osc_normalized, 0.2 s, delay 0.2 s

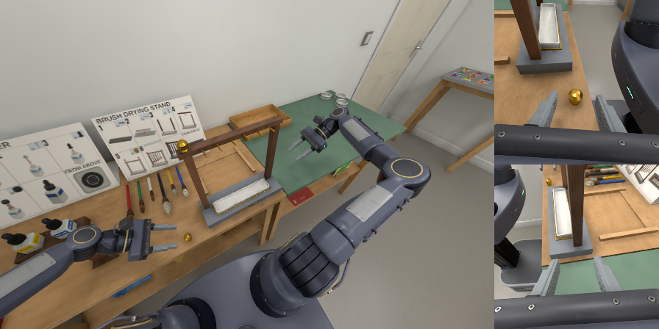R 421 -431 995, 4 80 -60, 100 -1 5, 50. L 318 121 915, -9 -83 -55, -99 11 0, 55. Base. Camera 43 -33 1502, 60 -27 -75, -41 -91 0

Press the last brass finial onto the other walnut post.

[0.000, 0.000, 0.000, 0.000, 0.000, 0.000, 0.10, -0.006, -0.075, -0.080, 0.000, 0.000, 0.000, 0.00, 0.000, 0.000, 0.000]
